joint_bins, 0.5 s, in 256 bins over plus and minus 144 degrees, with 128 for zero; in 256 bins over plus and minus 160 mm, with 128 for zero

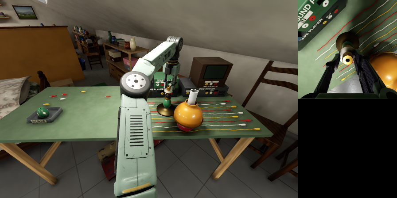R joints -10 114 95 47 69 102 2, 852 -167 970, 0 0 -100, -65 -76 0, 40. Torso joints 566. Base. Camera 244 -5 1313, 81 -5 -58, -6 -100 0

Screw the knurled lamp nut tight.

128 131 134 128 122 126 73 84 128 128 128 128
